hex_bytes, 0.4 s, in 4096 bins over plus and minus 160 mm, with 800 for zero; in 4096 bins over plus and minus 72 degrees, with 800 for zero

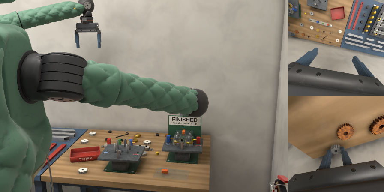R 252 690 1763, 14 93 35, -93 1 36, 29. L -304 179 1760, 0 100 0, -98 0 19, 110. Base. Camera 718, -1 26 97, 100 3 0

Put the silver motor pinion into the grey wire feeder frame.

7C98E24027F28097F6FFF800800800800800800000800800800
